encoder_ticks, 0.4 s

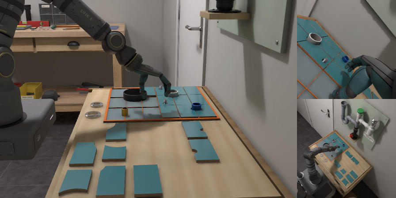R joints -69 27 -50 119 3 3 28, 510 156 81, 13 0 -99, 99 -1 13, 60, tips 13 3 104, 18 76 105, 4 76 105. Torso joints 483. Base. Camera 432 -878 406, 5 95 -31, 100 -6 0
1265,2361,1479,3399,2083,2077,2361,60,13,3,104,18,76,105,4,76,105,483,0,0,2048

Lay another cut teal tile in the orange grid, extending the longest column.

1377,2166,1457,3585,1973,2009,2252,60,13,3,104,18,76,105,4,76,105,483,0,0,2048
